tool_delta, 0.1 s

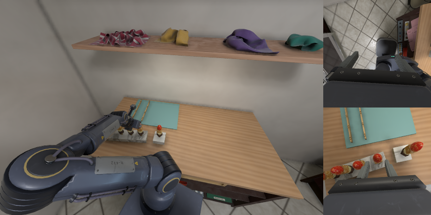R -168 582 444, 15 87 48, 95 0 -30, 45. L -466 292 -130, 0 100 0, 44 0 90, 110. Base. Head -64 43. Camera 1576, 0 69 73, 100 0 0

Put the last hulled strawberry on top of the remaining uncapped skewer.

R487488460500500500500 L500500500500500500500 B500500500
